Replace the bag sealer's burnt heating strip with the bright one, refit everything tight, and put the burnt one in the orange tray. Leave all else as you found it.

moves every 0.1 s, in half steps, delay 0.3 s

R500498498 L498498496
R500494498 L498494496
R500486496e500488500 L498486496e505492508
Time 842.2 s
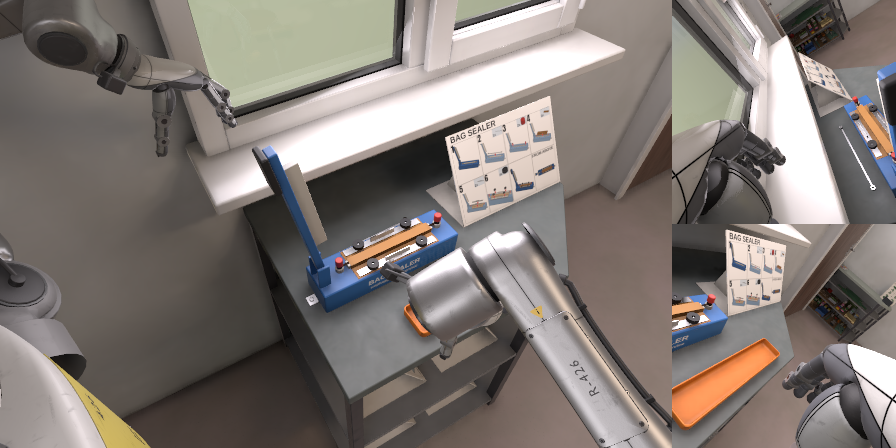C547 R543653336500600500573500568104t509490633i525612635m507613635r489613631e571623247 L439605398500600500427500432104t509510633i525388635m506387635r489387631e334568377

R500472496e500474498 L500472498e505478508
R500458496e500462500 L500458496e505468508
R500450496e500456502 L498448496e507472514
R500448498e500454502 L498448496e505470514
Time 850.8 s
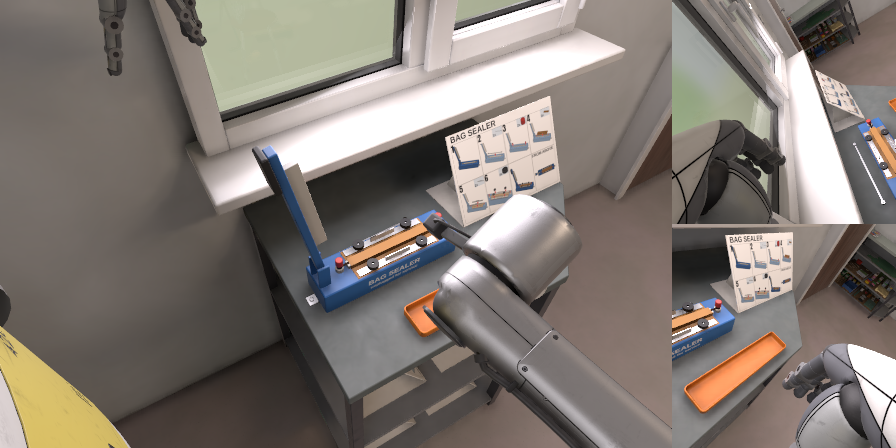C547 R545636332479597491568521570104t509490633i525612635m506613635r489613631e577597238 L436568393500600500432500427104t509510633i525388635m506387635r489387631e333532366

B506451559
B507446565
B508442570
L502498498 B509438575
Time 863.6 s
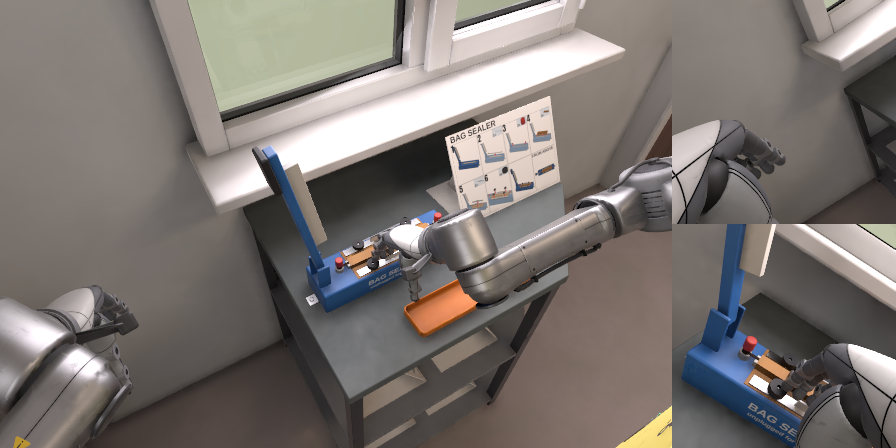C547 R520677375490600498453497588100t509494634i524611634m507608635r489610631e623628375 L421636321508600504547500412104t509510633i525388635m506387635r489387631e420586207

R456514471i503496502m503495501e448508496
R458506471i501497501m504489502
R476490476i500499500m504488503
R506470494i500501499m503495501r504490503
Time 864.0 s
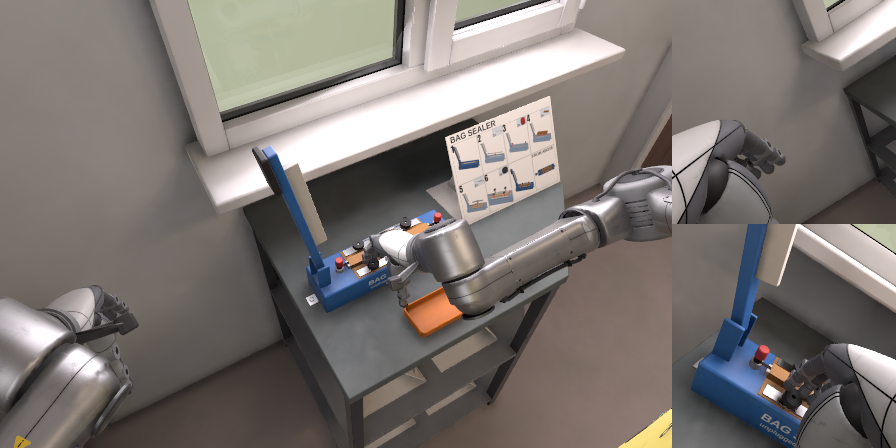C547 R514678373491600499455497589103t509494634i525609635m501618633r488611631e615631373 L421636322508600504547500412104t509510633i525388635m506387635r489387631e419586208

R552472520m501500500r503488503
R581490538i500501500m500503500r501495501e583472514
R562516532r499500500
R523530510r499502499
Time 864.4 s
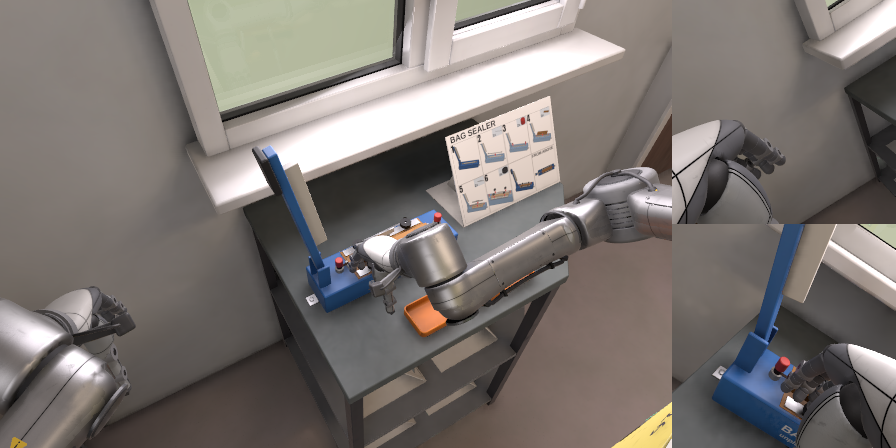C547 R511675371492600497453499588097t509494634i525608635m507606636r489610631e616630375 L420636321508600504547500412104t509510633i525388635m506387635r489387631e420586207

R485524491
R469518482r500501500
R460516479
R458514475i502496501e448510498
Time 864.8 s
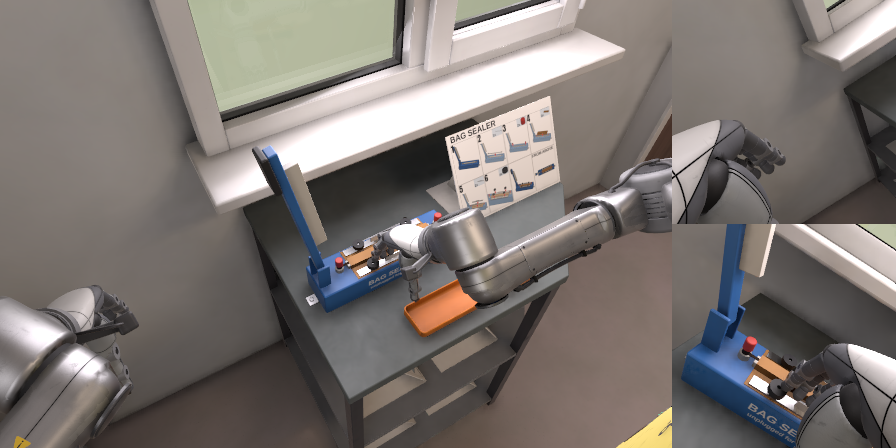C547 R521677376490600497453498588099t509494634i525610635m506609636r489608631e624629374 L421636321508600504547500412104t509510633i525388635m506387635r489387631e420586207

R456514471m503495501
R458506471m504488502
R478490475i500501500m504489502
R505470492i500501500m503496501r504489502
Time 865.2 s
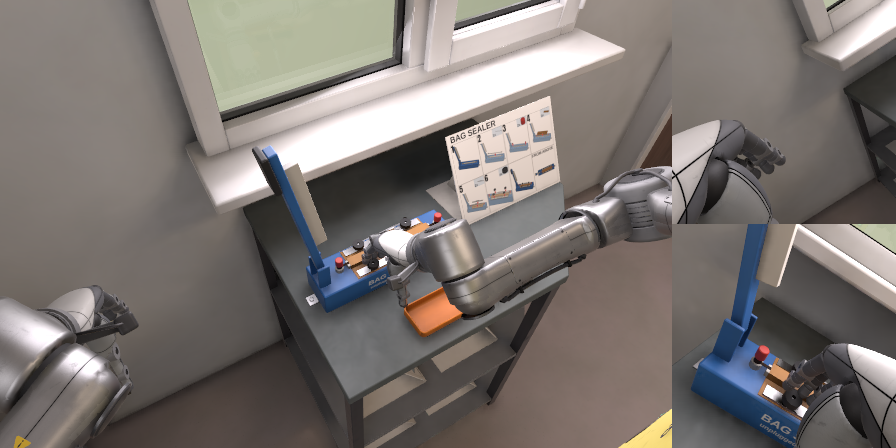C547 R514678373491600499455497589103t509494634i525608635m502618633r488611631e615631373 L421636322508600504547500412104t509510633i525388635m506387635r489387631e419586208

R552472520m501501500r502488502e549474517
R581486540r501495501e581468516
R562498532r500501500
R525500512m499501500
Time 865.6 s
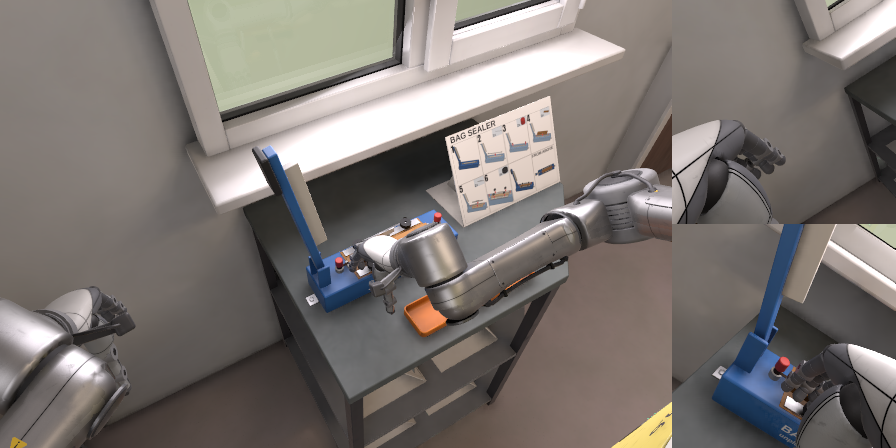C547 R511675370492600497453499588098t509494634i525609636m507606636r489609631e616630375 L420636321508600504547500412104t509510633i525388635m506387635r489387631e420586207

Rr499502500
hold
L502498498
hold
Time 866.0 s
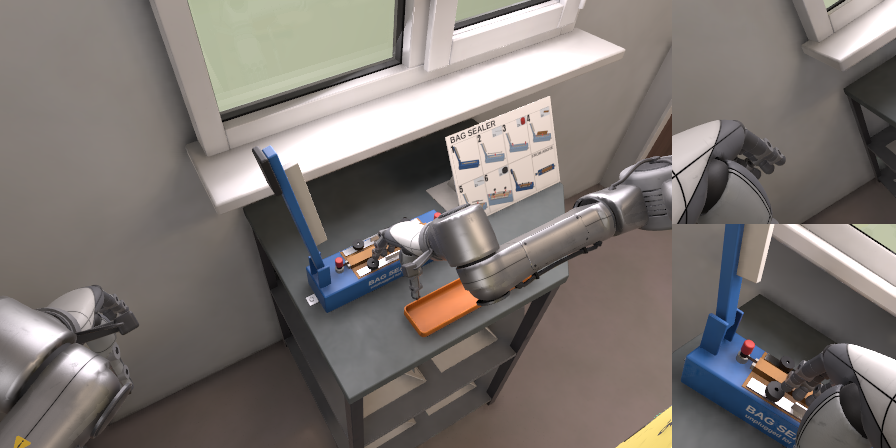C547 R521674376492600496453499588099t509494634i525609636m506608635r489609631e624627376 L421636321508600504547500412104t509510633i525388635m506387635r489387631e420586207

R504508500
R502526500
R494530494
R479520485
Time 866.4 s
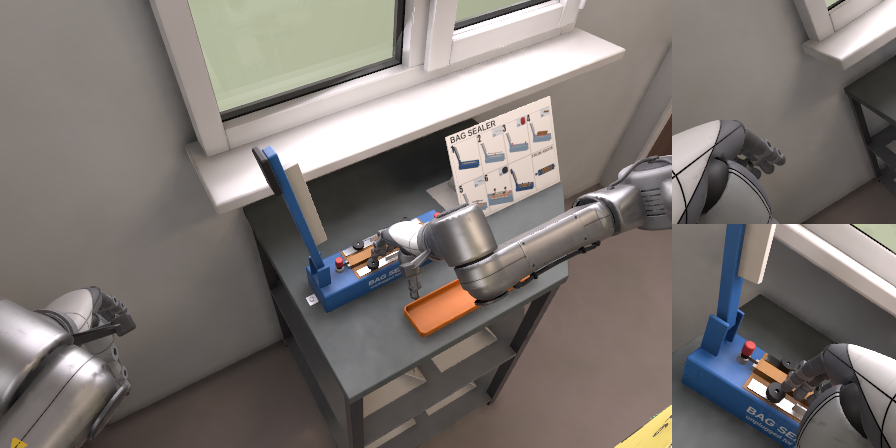C547 R521675376492600496453499588099t509494634i525609636m506608635r489609631e624627376 L421636321508600504547500412104t509510633i525388635m506387635r489387631e420586207

R467518480
R460514477i502497501
R458514473e450508498
R456514469i502497501m506493501
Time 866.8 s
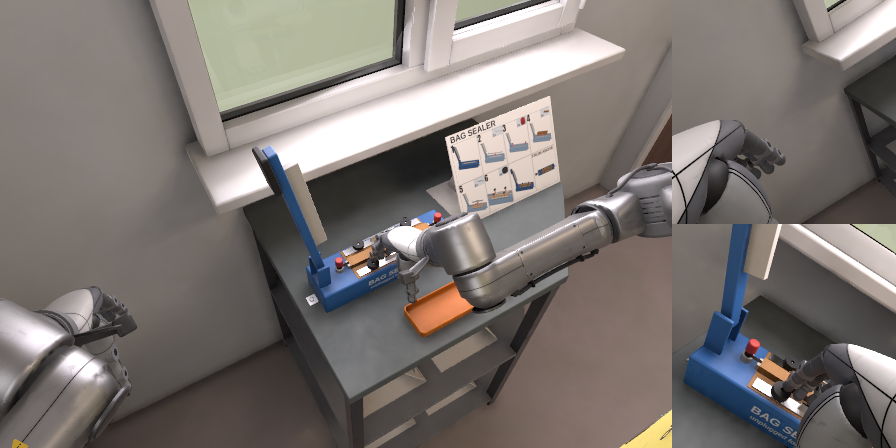C547 R518677375490600499454497589101t509494634i523611635m505610635r489609631e620630374 L421636321508600504547500412104t509510633i525388635m506387635r489387631e420586207

R470498474m504487503
R491480485i500500499m503491502r504492502
R531470508i499501500m500499500r503488503
R573480535m500502500r502491502e573470517
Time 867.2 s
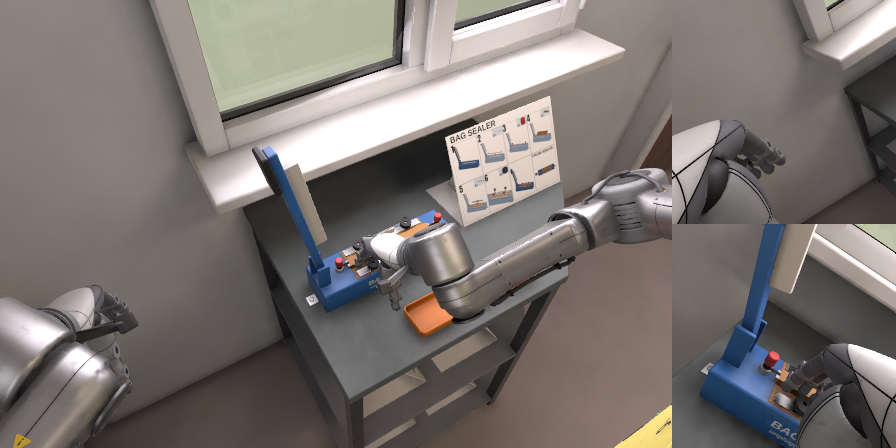C547 R510678371491600499454497589099t509494634i525608636m506611635r485618629e611632373 L421636321508600504547500412104t509510633i525388635m506387635r489387631e420586207

R577504539r500499500e579474510
R544526521r499502499
R502530500
R477520486i500499500
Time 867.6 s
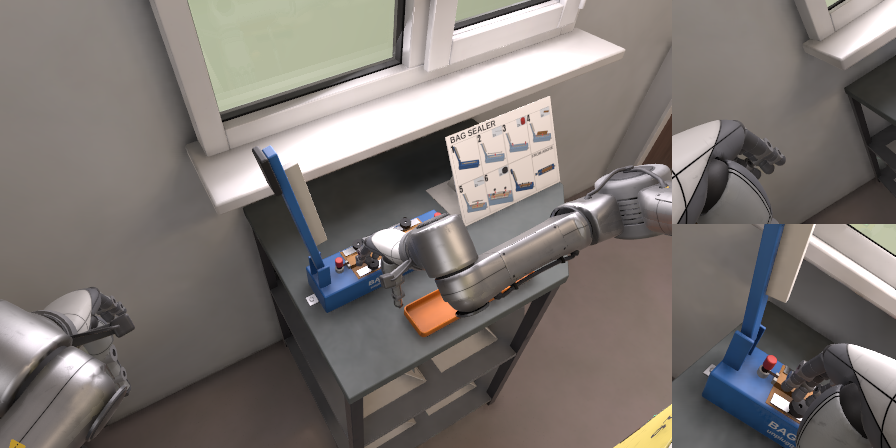C547 R520675375492600497453499588099t509494634i525609636m507608636r490606632e623628375 L421636321508600504547500412104t509510633i525388635m506387635r489387631e420586207

R464518478r500501500
R458514477
R456514473i503495501m503497500
R456512469m503492501e448508498
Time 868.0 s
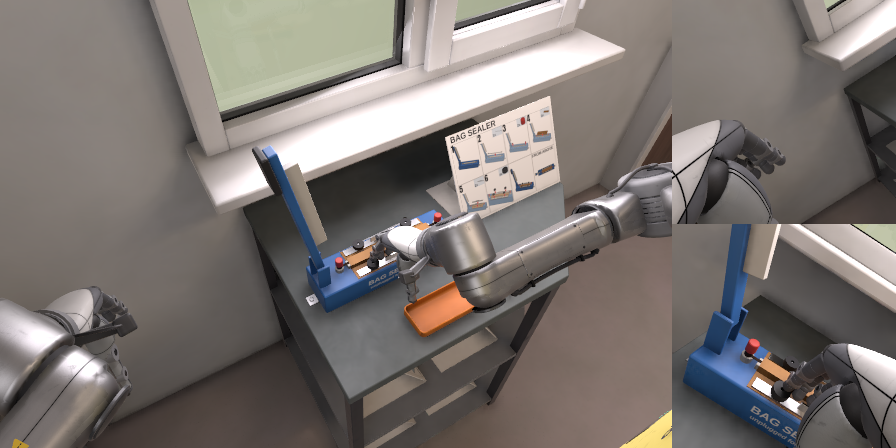C547 R518677375490600499454497589101t509494634i523612635m505610636r489609631e621630373 L421636321508600504547500412104t509510633i525388635m506387635r489387631e420586207

R464506468i500499500m504488502
R472500474i500502500m503490501r503492502
R487488485m501499500r503488503
R502474498m500502500r501493502
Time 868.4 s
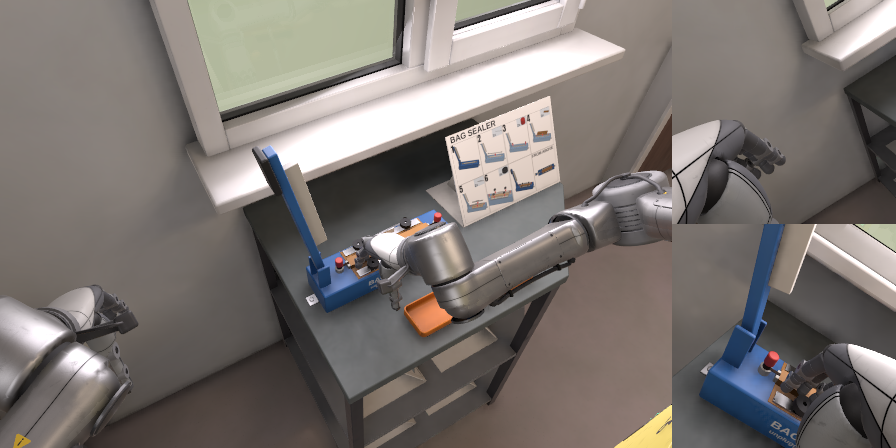C547 R510678371491600499454497589099t509494634i525607636m505611635r485618629e611633373 L421636321508600504547500412104t509510633i525388635m506387635r489387631e420586207

R521472511m499503500r500499500
R542482521r500502500
R558494528e557480512
R564498532r500502500e565476511
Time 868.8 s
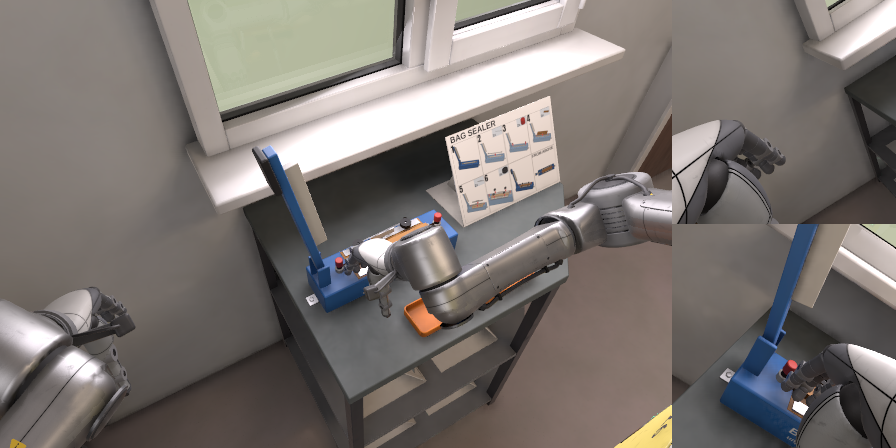C547 R508675369492600497453499588098t509494634i525609636m507608635r489606632e611631373 L421636321508600504547500412104t509510633i525388635m506387635r489387631e419586207

R552510524
R527528512
R500530498
R479520485i499499500
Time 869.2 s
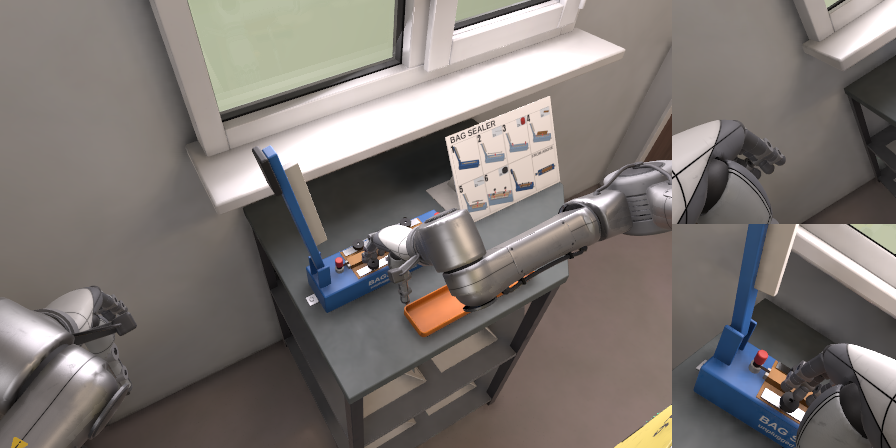C547 R519674375492600496453499588099t509494634i525609636m507608635r489609632e623628375 L421636321508600504547500412104t509510633i525388635m506387635r489387631e420586207

R465516480i500497500
R458514477i502496501
R456514473i503495501e448508498
R456510469m503492502
